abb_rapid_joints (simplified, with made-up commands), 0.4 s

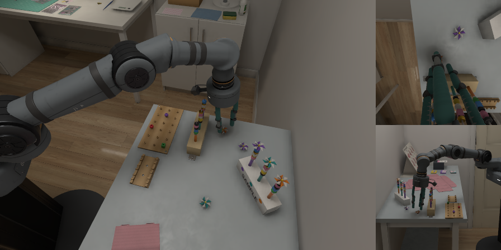R joints 12 -25 68 36 -24 79 -28, 759 95 51, 15 2 -99, 33 -94 3, 46. Torso joints 693. Base. Camera 536 -385 647, 12 63 -77, 99 -17 1
MoveAbsJ [11.8,-25.4,67.9,36.1,-23.7,79.4,-27.7], v10, fine, tool0;
g_MoveTo 46.1;
Set_torso [692.6];
Set_base [0.0,0.0,0.0];

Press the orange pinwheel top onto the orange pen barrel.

MoveAbsJ [11.9,-25.6,69.3,35.8,-23.0,77.3,-26.7], v30, fine, tool0;
